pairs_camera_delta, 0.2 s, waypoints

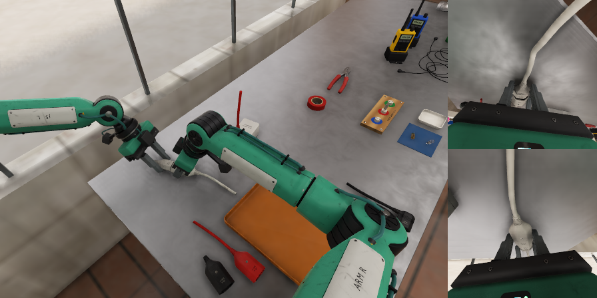R -124 53 759, -41 47 78, -34 72 -61, 41. L -183 41 776, 55 67 50, 35 -72 60, 34. Camera 622, -4 -65 -76

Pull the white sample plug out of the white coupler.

R: position x=+2 y=+0 z=-1 rotation rx=+0.1 ry=+0.4 rz=+0.1 grip=-10 | L: position x=-25 y=-7 z=+6 rotation rx=+0.2 ry=-0.2 rz=+0.2 grip=-34
